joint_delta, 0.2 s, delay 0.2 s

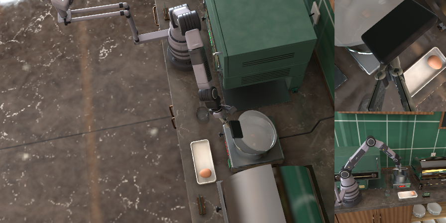R joints -6 38 95 35 29 -89, 536 108 259, 34 31 -89, 88 -43 19, 0. Camera 1182 -20 1888, -42 -6 -91, 15 98 -14

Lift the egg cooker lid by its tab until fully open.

R427460393374605632501
